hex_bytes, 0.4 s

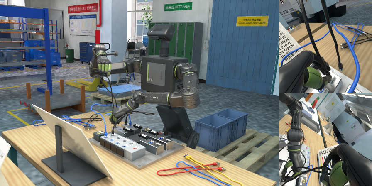R -183 256 1478, 5 95 -31, 39 -31 -87, 0, tips 17 34 107, 19 50 108, 7 45 63, -10 43 56, -22 42 51. L -123 519 1451, -17 93 32, 97 9 22, 7, tips 15 -36 124, 24 -59 125, 6 -58 124, -10 -43 56, -22 -42 50. Base. Camera 612, 1 23 97, 100 -3 0

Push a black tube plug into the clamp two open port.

800800800800800800FFF800800800800800800800800800800800800800800800800800800800800800FFF800800800800800800800800800800800800800800800800800800
